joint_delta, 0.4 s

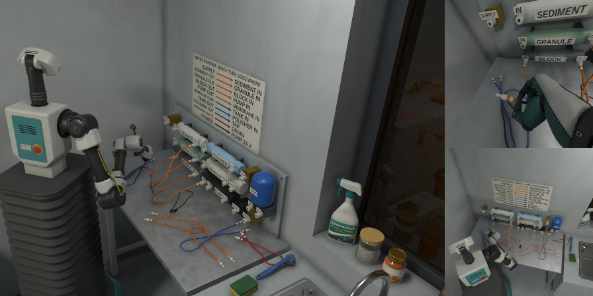R joints -13 24 137 15 -75 81, 405 -246 970, 37 59 -72, 70 -68 -20, 0, tips 18 36 106, 19 53 108, 7 45 62, -10 43 56, -22 42 51. Torso joints 397. Base. Camera -1346 -1120 1970, 87 21 -44, 26 -97 5

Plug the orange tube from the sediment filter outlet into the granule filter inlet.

R583488462516419769500t501512493i503489493m500499500r500500500l500500500 B500500500
